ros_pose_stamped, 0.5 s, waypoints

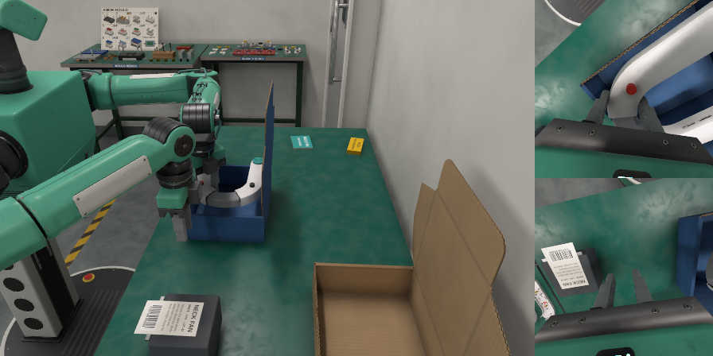R 529 -301 172, 0 0 -100, 3 100 0, 28. L 529 -81 118, -1 -1 -100, 73 69 -1, 47. Base. Camera 738 -918 687, -5 85 -53, 100 5 -1
right_pose: {position: {x: 0.5294, y: -0.3007, z: 0.1723}, orientation: {x: 0.014, y: 1.000, z: 0.002, w: 0.000}}
right_gripper: {position: 0.0283}
left_pose: {position: {x: 0.5288, y: -0.0808, z: 0.1176}, orientation: {x: -0.395, y: -0.919, z: 0.004, w: 0.003}}
left_gripper: {position: 0.0473}
base: {forward: 0.0000, left: 0.0000, turn_left: 0.000}

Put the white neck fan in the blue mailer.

right_pose: {position: {x: 0.5294, y: -0.3005, z: 0.1723}, orientation: {x: 0.014, y: 1.000, z: 0.002, w: 0.000}}
left_pose: {position: {x: 0.5279, y: -0.0762, z: 0.0676}, orientation: {x: -0.399, y: -0.917, z: 0.007, w: 0.000}}
left_gripper: {position: 0.0373}
base: {forward: 0.0000, left: 0.0001, turn_left: 0.000}
